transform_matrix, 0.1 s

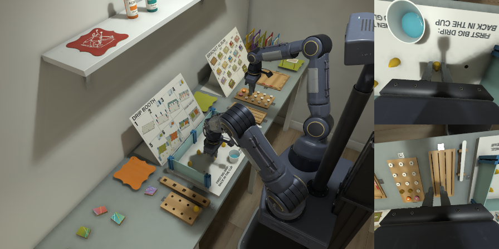R 447 -370 132, 0 1 -100, 0 100 1, 16. L 443 63 20, 0 0 -100, 0 100 0, 20. Base. Camera 12 834 1097, 43 -58 -69, -83 -55 -6
right matrix: -1.000 0.000 -0.001 0.447 0.000 1.000 0.005 -0.370 0.001 0.005 -1.000 0.132; gripper: 0.016
left matrix: -1.000 -0.002 -0.001 0.443 -0.002 1.000 -0.001 0.063 0.001 -0.001 -1.000 0.020; gripper: 0.020
base: 0.000 0.000 0.000

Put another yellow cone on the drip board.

left matrix: -1.000 -0.002 -0.002 0.442 -0.002 1.000 -0.002 0.063 0.002 -0.002 -1.000 0.014; gripper: 0.000
